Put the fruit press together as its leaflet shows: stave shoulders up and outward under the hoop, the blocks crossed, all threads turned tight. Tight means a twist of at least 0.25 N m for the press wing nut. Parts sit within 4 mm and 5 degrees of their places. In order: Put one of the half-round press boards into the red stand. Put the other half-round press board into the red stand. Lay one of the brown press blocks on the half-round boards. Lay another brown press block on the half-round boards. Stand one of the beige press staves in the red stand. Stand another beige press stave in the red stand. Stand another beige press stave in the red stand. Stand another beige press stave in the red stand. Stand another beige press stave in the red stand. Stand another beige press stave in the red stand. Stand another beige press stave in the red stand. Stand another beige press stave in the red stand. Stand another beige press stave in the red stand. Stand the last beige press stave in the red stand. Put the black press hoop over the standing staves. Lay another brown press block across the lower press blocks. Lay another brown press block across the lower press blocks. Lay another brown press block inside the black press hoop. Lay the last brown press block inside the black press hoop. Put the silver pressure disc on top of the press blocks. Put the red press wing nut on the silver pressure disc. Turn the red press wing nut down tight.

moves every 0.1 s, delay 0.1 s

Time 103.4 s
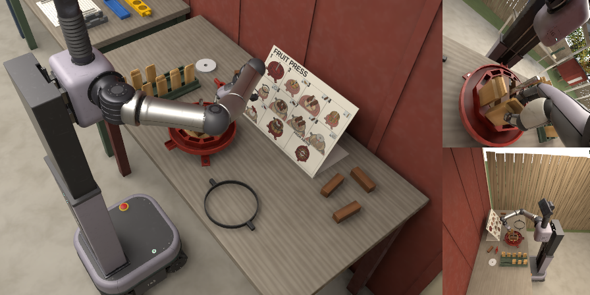C551 R504778522500600499400500502011t513527605i520550606m505551605r492536547e495727460

R498505500
R499506500
R499505500
R499504501
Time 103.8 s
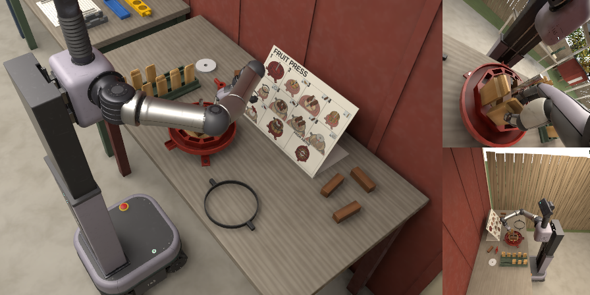C551 R504780522500600499400500502011t513527605i520550606m505551605r492536547e495728460

hold
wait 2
Rt501509497i499494498m500496498
R499500500t500501500i500500501m500499500
Rt500499500i500502500m500502500
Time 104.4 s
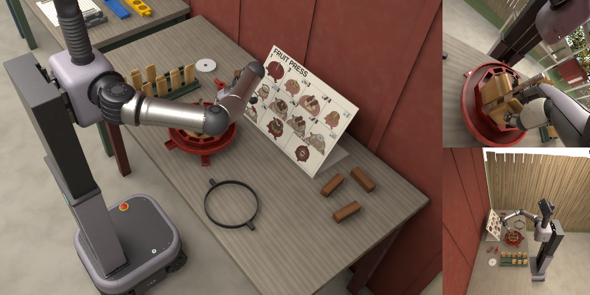C551 R504781522500600499400500502013t512526605i520551606m505552605r492536547e495728461

Rt500498500i500503500m500503500
Rt500497500i500504499m500504500
Rt500494499i500507499m500506500r500499502
Rt500495500m500504500r500498505
Ri500503500r500498506
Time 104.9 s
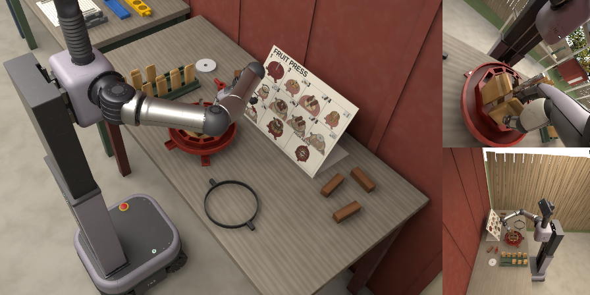C551 R504781522500600499400500502023t512522604i520557605m505557605r492535548e495728460

Rr500499505
Rr500500504
hold
hold
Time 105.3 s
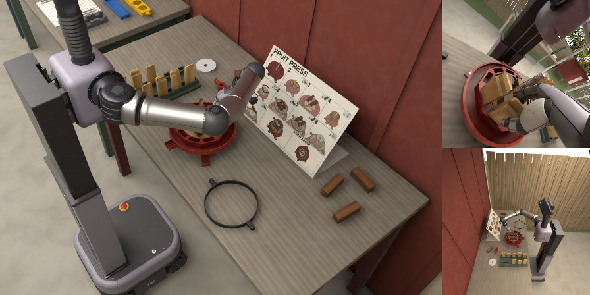C551 R504781522500600499400500502026t512519605i520559605m505558605r492534555e495728460

hold
hold
R498499501
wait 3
R499484501
R498469502500501500500t501499500i500502500m500502500
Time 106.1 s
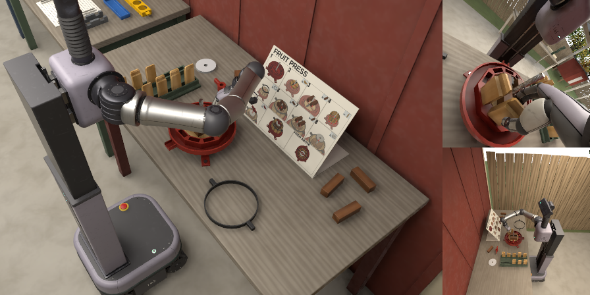C551 R503780522500600499400500502026t512519605i520559605m505558605r492534555e495727460

R492459509501505500500
R484459518500511500500
R474466531500515500500t500499500e501492507
R466475541500518500500e502495512
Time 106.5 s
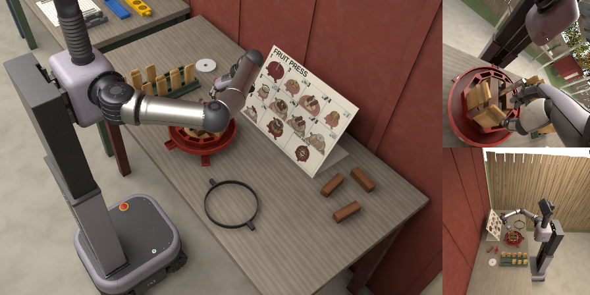C551 R500768526500600499400500510029t513519605i520560605m505560605r492534555e495723460

R461484547500519500500e502498516
R459489549501519500500e502497519
R459494550501519500500e502498522
R458497550501519500500e501497525
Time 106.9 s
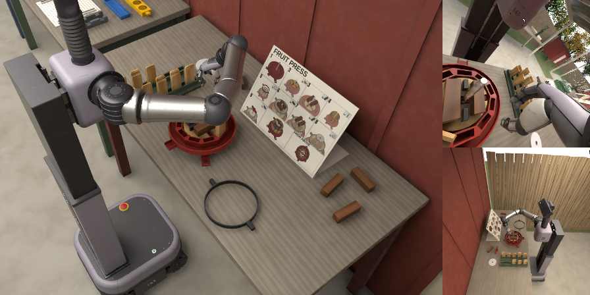C551 R488762542500600499405500532030t513518605i520561605m505560605r492534555e496722465

R458501550501519500500e501499528
R458503550501519500500
R459507550501519500500
R459510550501520500500
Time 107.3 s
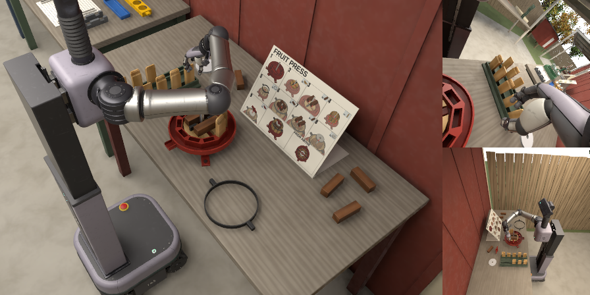C551 R473762559500600499415500552030t513518605i520561605m505560605r492534555e496721475

R459514549501520500500e494499537
R460518548501519500500e492500538
R464525544501518500500e490503538
R469530538501517499500e490504534
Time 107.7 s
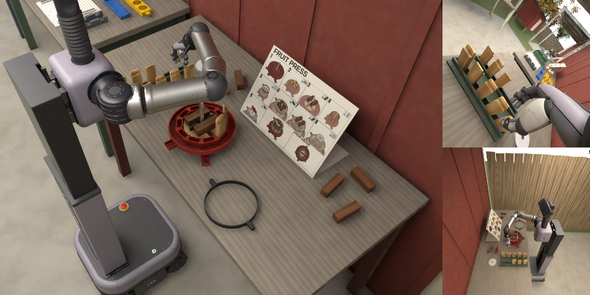C551 R460768576500600499429500571030t513518605i520561605m505560605r492534555e494720488

R479531525501513499500
R489527513501509499500
R496519504
R499509501
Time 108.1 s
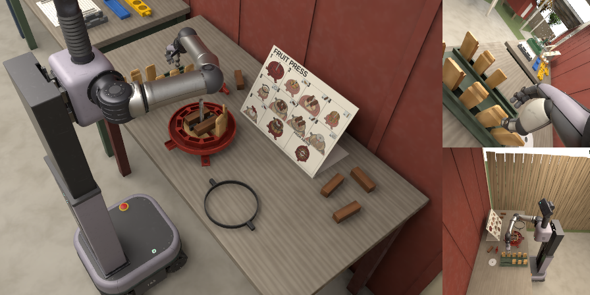C551 R453778585500600500441500581030t513518605i520561605m505560605r492534555e491721498

hold
R499500500500500500500
hold
R499501500t500502500i500499500
R500507500t500501500m500499500
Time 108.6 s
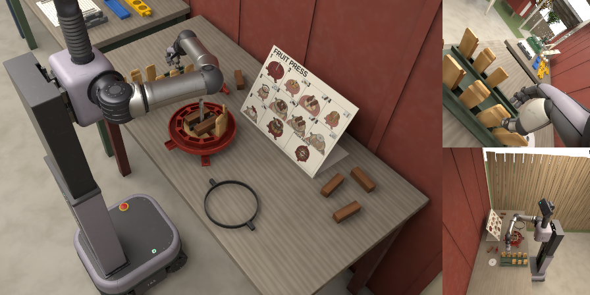C551 R453779585500600500441500581030t513518605i520561605m505560605r492534555e491722498

R500515500t500501500
R500521499
R499523499
R499522499
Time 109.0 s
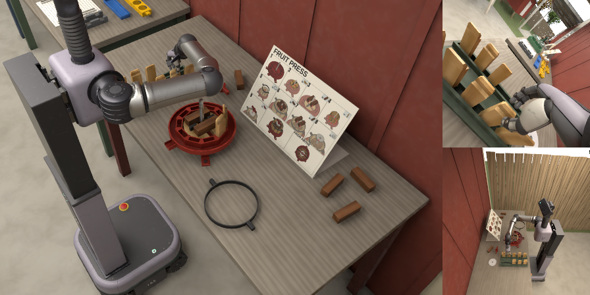C551 R453784585500600500441500581028t513519605i520560605m505559605r492534555e490724498

R499517500
R500511500
hold
hold
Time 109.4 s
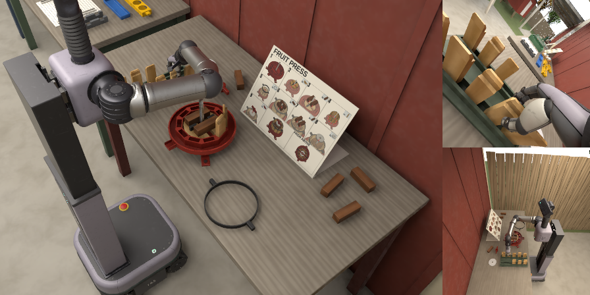C551 R453790585500600500441500581028t513519605i520560605m505559605r492534555e490727499

hold
Rt500506500i500494500m500495500
hold
Ri500494500m500495500
Rt500505500i500494500m500495500
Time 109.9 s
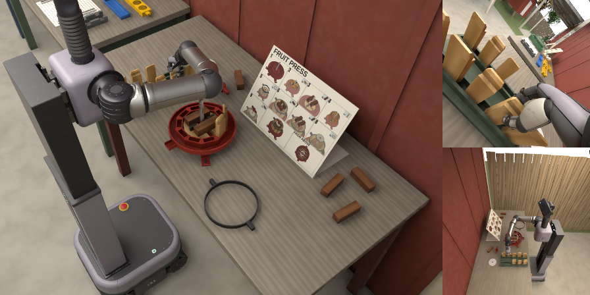C551 R453790585500600500441500581018t513524605i520555606m505555605r492534555e490727499

Rt500505500i500494500m500495500
Rt500505500m500495500
Rt500504499i499497499m500499500
Rt501511496i498495498m500497498r500500499
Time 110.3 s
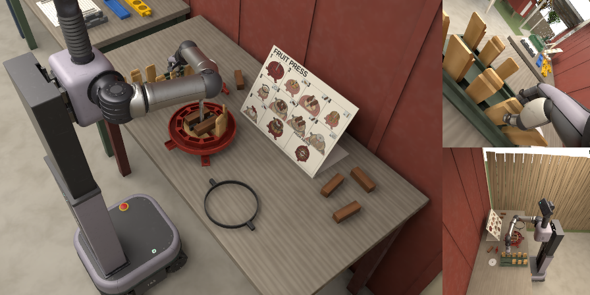C551 R453790585500600500441500581013t513525606i521551606m505551606r492534555e490727499

Rt501517494i498492497m500494497r500500497
Rt502519493i498491496m500492496
Ri499490496
Rr500500498
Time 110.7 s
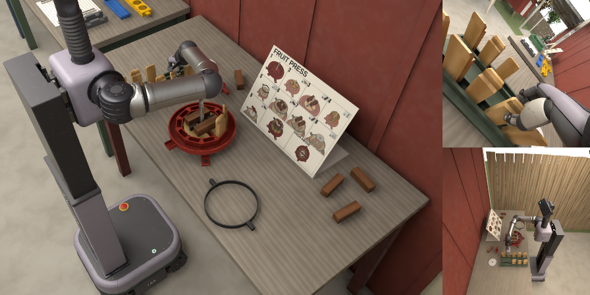C551 R453790585500600500441500581011t513527604i520551605m505551605r492534552e490727499

Rr500500498
Ri498490497r500500498
hold
Rr500500498
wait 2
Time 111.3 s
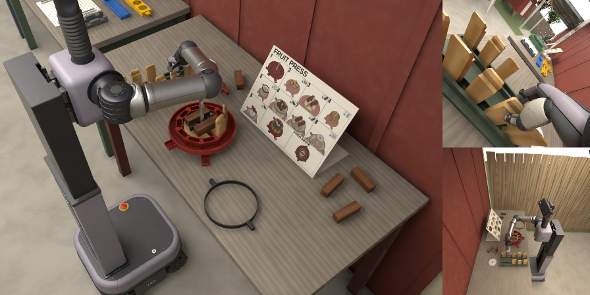C551 R453790585500600500441500581011t513527604i521550606m505551605r492534549e490727499

R499483500r500501499e502496496
R499465500
R499447499
R499439498500501500500r500501499
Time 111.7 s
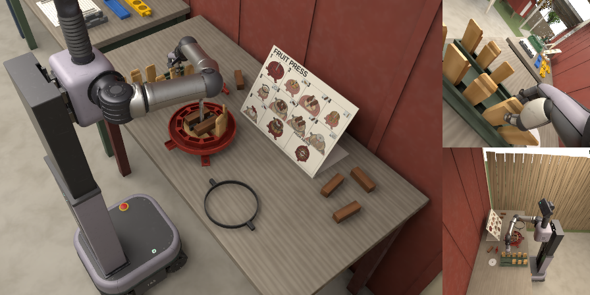C551 R454781585500600500441500581011t513527604i521550606m505551605r492535548e491723498

R498435494499502500500e503468489
R497435487499504500500e503469485
R496440476500504500500
R496447464500504500500
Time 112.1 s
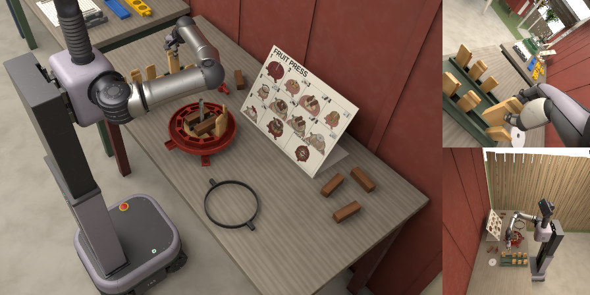C551 R453759581500600500444500583011t513527604i521550606m505551605r492536547e492712492

R496457453500504501500
R498466445499505501500
R500476439499505500500e504492440
R503484436499505500500
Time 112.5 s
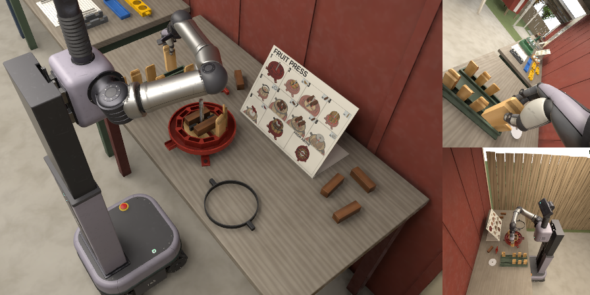C551 R452747565500600500449500586011t513527604i521550606m505551605r492536547e493705480

R508493435499504500500
R513499436500504500500
R518504437500504500500
R523509439499505500500
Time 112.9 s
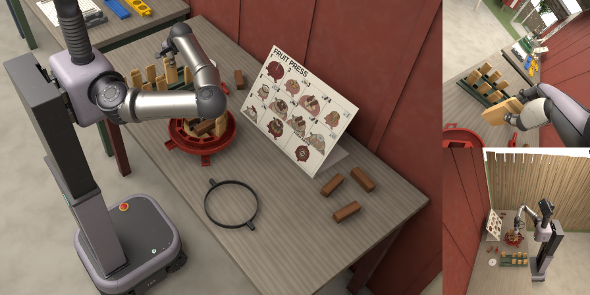C551 R456744543500600501453500588011t513527604i521550606m505551605r492536547e493706456

R528513442499505500500
R532517446499505501500
R536521450499504501500
R539524453499504500500
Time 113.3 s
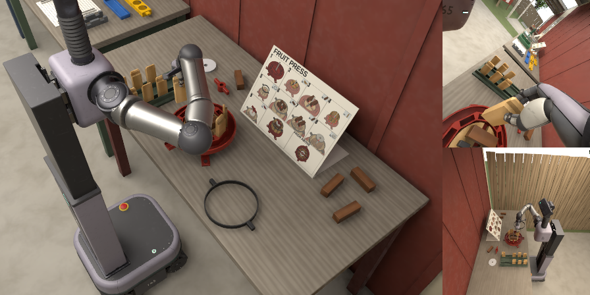C551 R468749520500600501460499591011t513527604i521550606m505551605r492536547e480716427

R541527456499505500500t503518494
R542529460499505500500
R541534464499505500500
R538538470499504499500
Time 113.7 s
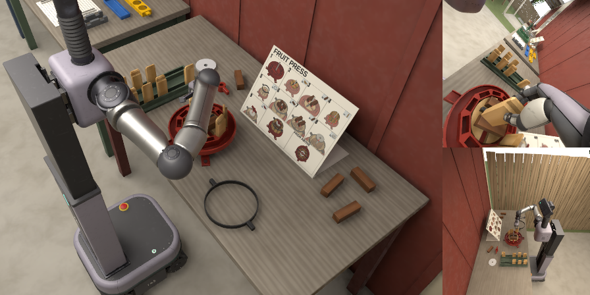C551 R482760506499600501465499594011t513527605i521550606m505551605r492536547e469722416

R527536479499503499500
R515530488499502499500
R505518496
hold
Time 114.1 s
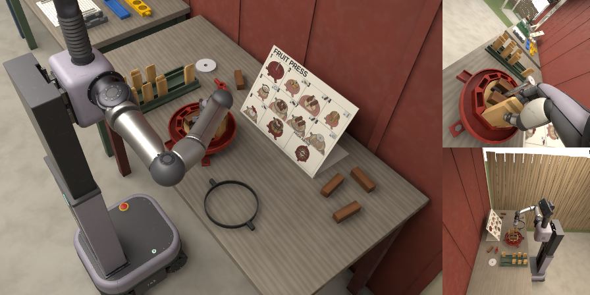C551 R490770500500600500467500595011t513527605i521550606m505551605r492536547e466723414

hold
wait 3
R500500501
R500500502
hold
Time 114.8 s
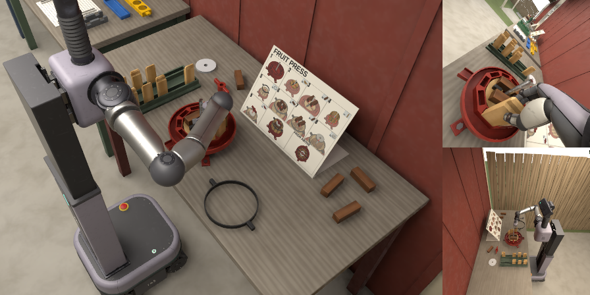C551 R490771500500600500468500595011t513527605i521550606m505551605r492536547e466723414

R500499501
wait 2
R499499502500501500500
R499500504501501501500
R498501506501502501500
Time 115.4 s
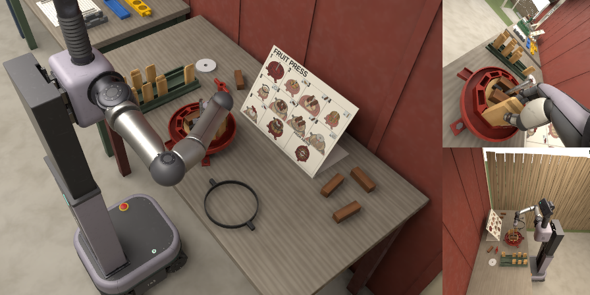C551 R490771500500600500468500595011t513527605i521550606m505551605r492536547e466723414

R498501506
R498502505500502501500
R499503504
R499505502
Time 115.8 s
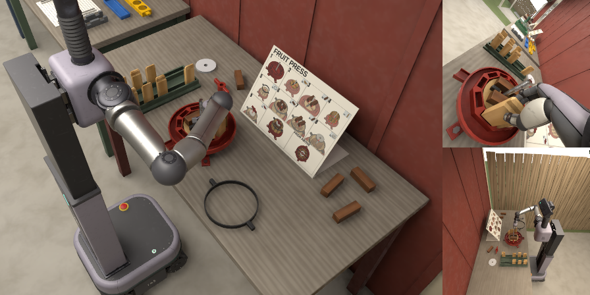C551 R490772502499600501470499595011t513527605i521550606m505551605r492536547e467723414

R499506501
R499506501
R499506501
R500506501
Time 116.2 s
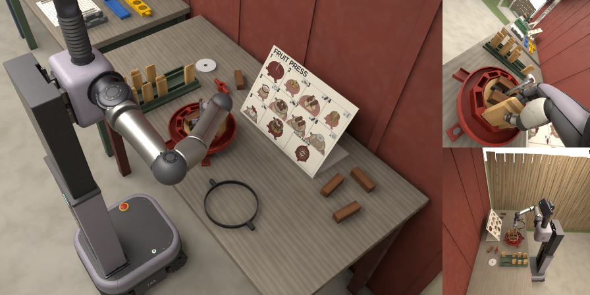C551 R489774502498600500471499596011t513527605i521550606m505551605r492536547e467723415

R500506501
R499506501
R499506501
R499506501
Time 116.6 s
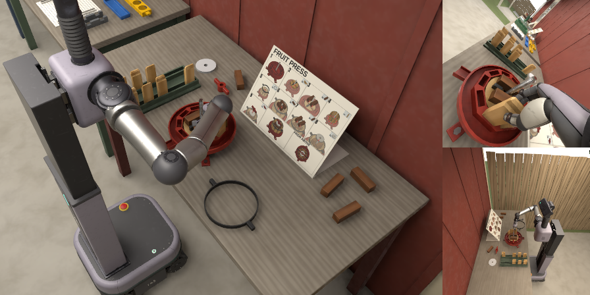C551 R490776502498600501471499596011t513527605i521551606m505551605r492536547e467723415

R500505501
R500505500
R500506500
R499506501
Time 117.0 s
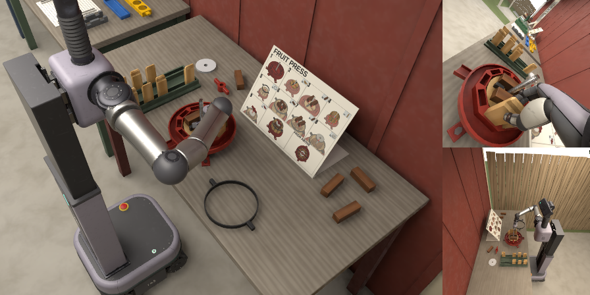C551 R490778502498600501471499596011t513527605i521551606m505551605r492536547e468723415

R499506501
R499505501
hold
hold
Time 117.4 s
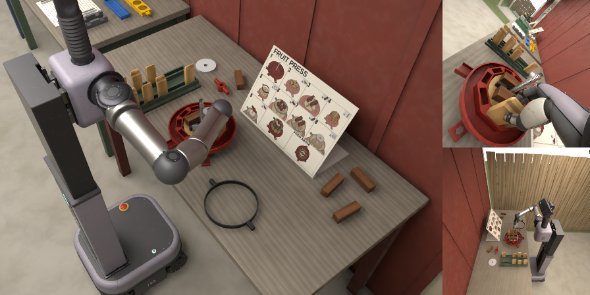C551 R489781502498600501471499596011t513527605i521551606m505551605r492536547e468724415

hold
Rt502509497i499495498m499496498
Rt500501500i500499500m500499500
Rt500499500i500502500m500502500
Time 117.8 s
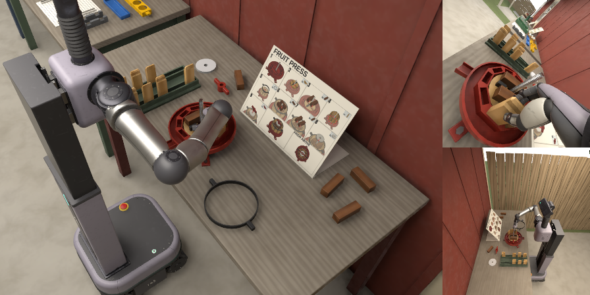C551 R489781502498600501471499596012t513527605i521551606m505551605r492536547e468724415

Rt500498500i500503500m500503500
Rt500497500i500504500m500504500
Rt500494500i500507500m500506500r500499502
Rm500504500r500499504
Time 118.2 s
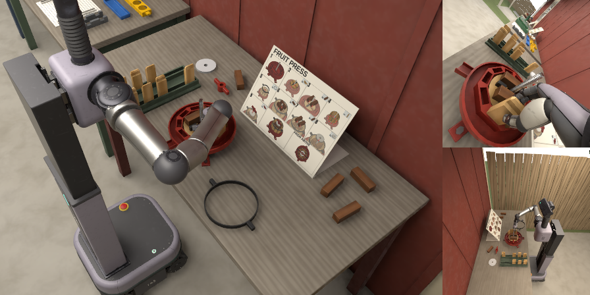C551 R489781502498600501471499596018t513524605i521555606m505555605r492536547e468724415

Rt500497500i499503500r500498505
Rm500501500r500499505
Rr500499504
Rr500500503
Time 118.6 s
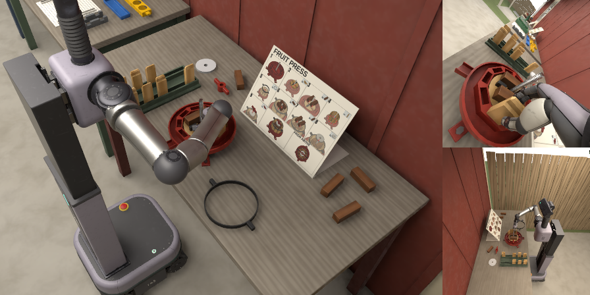C551 R489781502498600501471499596026t513520605i520559606m505558605r492534553e468724415

hold
hold
R500483501
R499467502t500498499i500502499m500502500
R493452507500498500500
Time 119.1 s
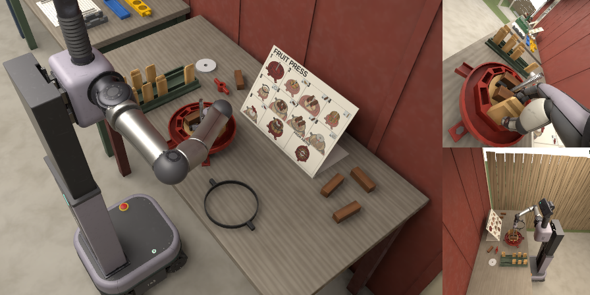C551 R489780502498600501471499596027t513520605i520559606m505559605r492534555e468724415

R486448513500496500500
R476453524500494499500t500499500
R467462534500494500500
R460474541500494500500
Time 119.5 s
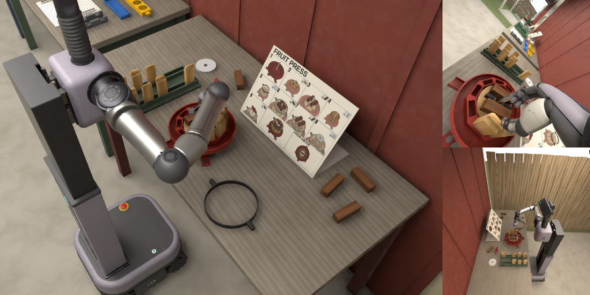C551 R486763506499600501467499594030t513518604i520561605m505561605r492534555e469722416

R456483544500494500500e532488532
R454491546500494500500
R453497547500494500500
R453501547501494500500
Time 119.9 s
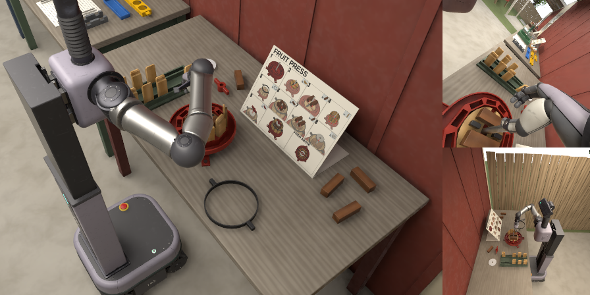C551 R469756523499600500459500591031t513518604i520561605m505561605r492534555e483716431

R453505546501494500500
R453508546501494500500e526490563
R454511546500494500500e522491568
R454514546500494500500e516495573
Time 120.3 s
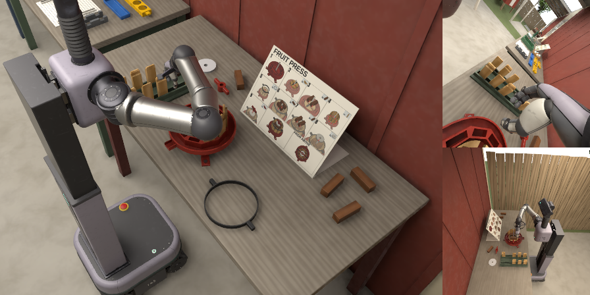C551 R455757537500600500454500589031t513518604i520561605m505561605r492534555e491713447

R455518545501495500500e509497573
R456522544501495500500e502500573
R457525542501494500500e497506570
R461531539501494500500e493513564
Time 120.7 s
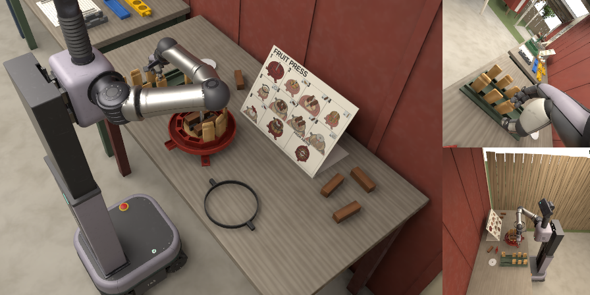C551 R438764554500600500447500585031t513518604i520561605m505561605r492534555e495711479

R466536534501495499500e490519556
R477536524501496499500
R488530513
R496519505
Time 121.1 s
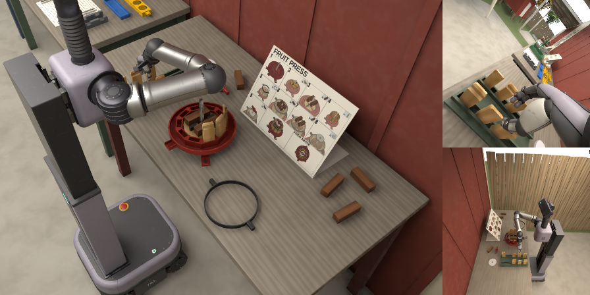C551 R427776565500600500442500581031t513518604i520561605m505561605r492534555e492718495

hold
R500503500500500500500
hold
R499500500
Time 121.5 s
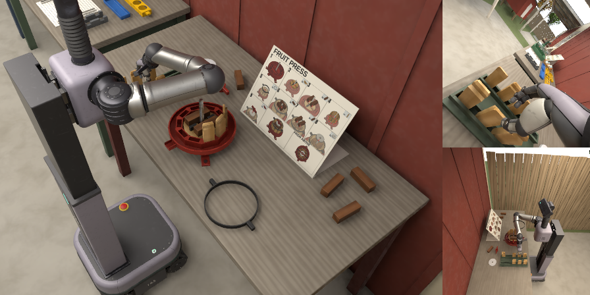C551 R426779565500600500441500581031t513518604i520561605m505561605r492534555e492719495

hold
hold
hold
R499500499
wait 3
R499507500t500502500i500498500m500499500
R500515500t500504499i500499500m500498499
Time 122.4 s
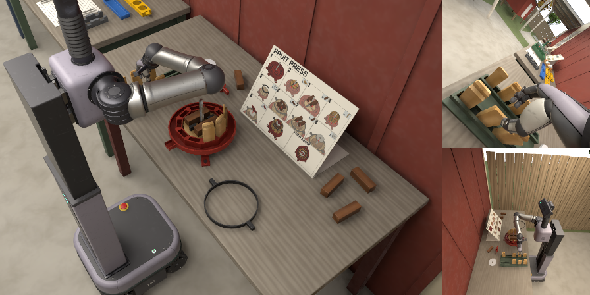C551 R426779565500600500441500581030t513518604i520561605m505561605r492534555e492719495

R500522499t500501500i500499500m500499500
R500523499t500504500i500499500m500498500
R499521499t500499501m500500501e500515500
R499517500t500504500i500498500m500498500e499513501
